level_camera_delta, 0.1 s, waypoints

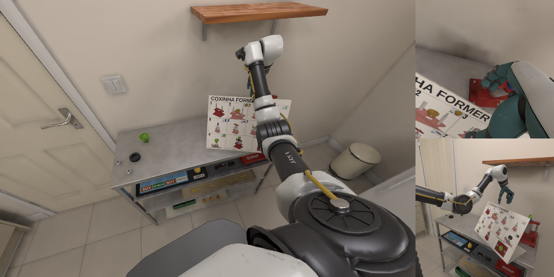R 210 386 660, -3 99 -13, 14 13 98, 73, tips 15 2 124, 24 90 125, 6 91 125, -10 40 66, -21 39 60. Base. Head -27 48. Camera 698, 0 75 67, 100 0 0

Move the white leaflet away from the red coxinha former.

R501505500501500500490t500509500i500491500m500492500r500500500l500500500 B500500500
